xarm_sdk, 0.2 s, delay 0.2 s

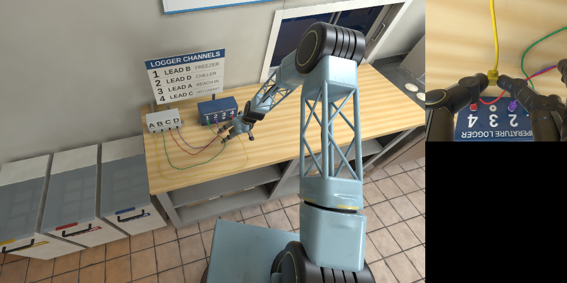R 763 206 90, 24 24 -94, -53 85 8, 10, tips 0 -23 176, 30 94 177, 0 11 178, -30 94 177. Camera 11 216 1042, 57 10 -82, 17 -99 0
arm.set_servo_cartesian([762.8, 206.5, 89.7, 175.1, 19.3, -149.7])
arm.set_gripper_position(55)
arm.move_thumb(0.0, -22.6, 175.6)
arm.move_index(30.3, 93.6, 176.6)
arm.move_middle(0.0, 10.5, 178.4)
arm.move_ring(-30.3, 94.3, 176.6)

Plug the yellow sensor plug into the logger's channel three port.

arm.set_servo_cartesian([822.0, 253.4, 106.0, 176.3, 32.6, -148.4])
arm.set_gripper_position(0)
arm.move_thumb(0.0, 3.6, 163.5)
arm.move_index(30.3, 94.1, 176.4)
arm.move_middle(0.0, -28.6, 153.4)
arm.move_ring(-30.3, 94.3, 176.7)
